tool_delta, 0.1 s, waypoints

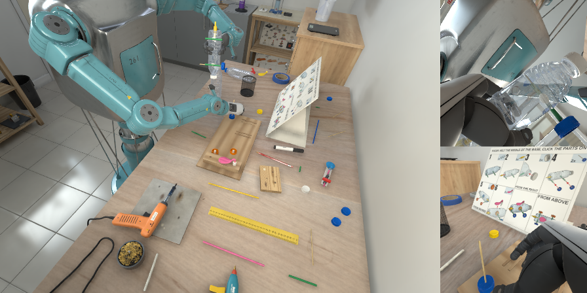R 106 641 855, 2 77 64, 100 -3 1, 29, tips 15 16 125, 15 77 125, 6 44 74. L 5 383 918, 6 -10 -99, 100 0 6, 21, tips 20 -29 123, 20 -66 125, 4 -63 124. Base. Camera 1471, 5 72 70, 100 -7 0

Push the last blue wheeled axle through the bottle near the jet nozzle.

R486501521501500502501t500500500i500500500m500500500 L498501492500500500486t502491498i500509498m500500500 B500500500
